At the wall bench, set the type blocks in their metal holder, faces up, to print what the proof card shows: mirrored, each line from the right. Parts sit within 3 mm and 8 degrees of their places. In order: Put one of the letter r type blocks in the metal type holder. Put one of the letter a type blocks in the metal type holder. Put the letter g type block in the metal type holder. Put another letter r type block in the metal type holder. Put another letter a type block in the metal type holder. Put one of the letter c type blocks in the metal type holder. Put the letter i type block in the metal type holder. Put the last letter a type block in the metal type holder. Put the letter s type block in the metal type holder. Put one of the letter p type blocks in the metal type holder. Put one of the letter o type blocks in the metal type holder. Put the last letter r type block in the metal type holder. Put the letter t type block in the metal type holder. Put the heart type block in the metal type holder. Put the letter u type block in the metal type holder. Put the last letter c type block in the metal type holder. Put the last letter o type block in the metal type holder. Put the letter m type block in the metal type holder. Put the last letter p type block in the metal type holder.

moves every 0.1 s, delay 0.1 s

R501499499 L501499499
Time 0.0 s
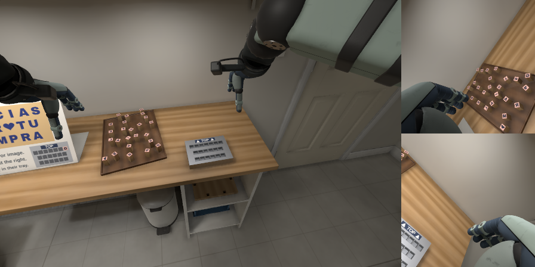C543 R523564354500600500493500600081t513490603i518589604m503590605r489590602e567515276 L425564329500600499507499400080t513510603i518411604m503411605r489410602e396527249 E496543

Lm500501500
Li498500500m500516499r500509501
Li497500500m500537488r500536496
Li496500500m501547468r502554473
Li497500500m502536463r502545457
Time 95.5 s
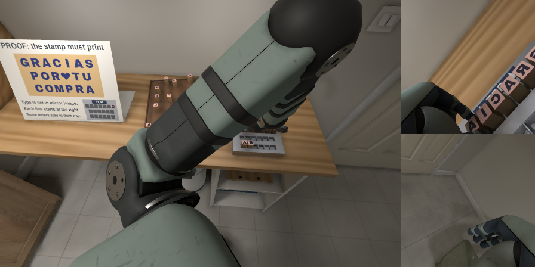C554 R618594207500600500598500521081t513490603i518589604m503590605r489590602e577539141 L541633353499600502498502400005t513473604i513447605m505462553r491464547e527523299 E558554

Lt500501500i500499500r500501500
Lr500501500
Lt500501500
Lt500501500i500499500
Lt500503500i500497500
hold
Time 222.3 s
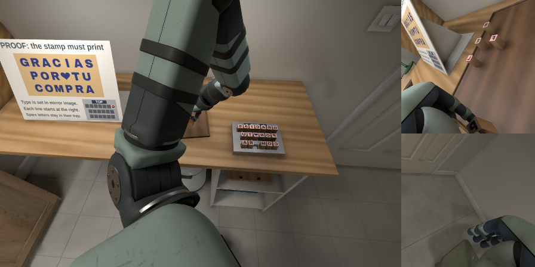C554 R618594207500600500598500521081t513490603i518589604m503590605r489590602e578539141 L490622356500600500595501469005t512474604i513450605m505463557r492466551e499516321 E558554

L523488491500515500500e504491484
L532496488500521500500
L538500486500525500500m500500498r500499498
L542500484500527500500
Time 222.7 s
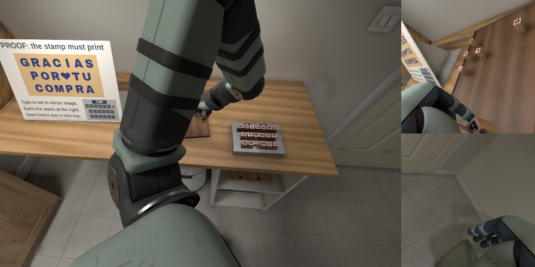C554 R619594207500600500598500521081t513490603i518589604m503590605r489590602e578539141 L501618352499600500585501447005t513474604i513450605m505463555r492466549e501512313 E558554

L543500482500529500500
L543500482499529500500
L543500483499529499500m500499499r500499499
L543499484500529499500
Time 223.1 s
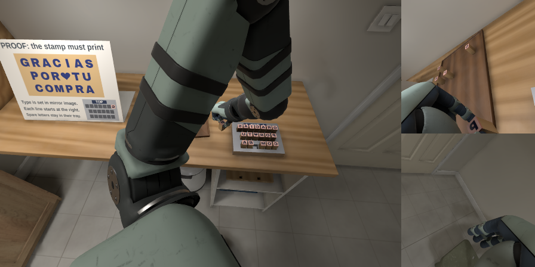C554 R618594207500600500598500521081t513490603i518589604m503590605r489590602e577539141 L519618345499600500556501417005t513474604i513450605m505463553r492465547e508511305 E558554

L543499484500529499500
L542500484500528500500
L539500486500525500500
L533501488500522499500
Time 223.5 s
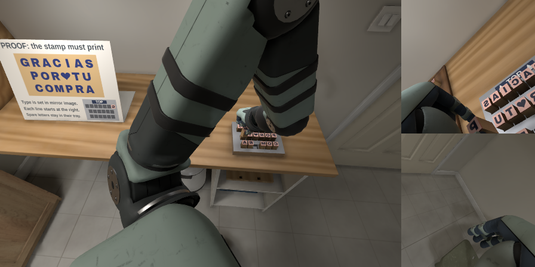C554 R618594207500600500598500521081t513490603i518589604m503590605r489590602e577539141 L538618339499600500518500402005t513474604i513450605m505462552r492464547e512511298 E558554

L524505491499517499500
L515510494499511499500
L506508498500505500500
L501503499
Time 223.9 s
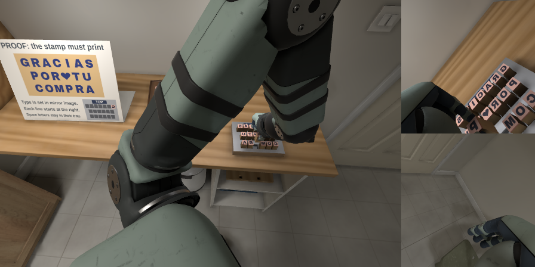C554 R618594207500600500598500521081t513490603i518589604m503590605r489590602e577539141 L547621335500600500496500400005t513474604i513450605m505462552r492464547e515513296 E558554

hold
L498499500500500499500
hold
hold
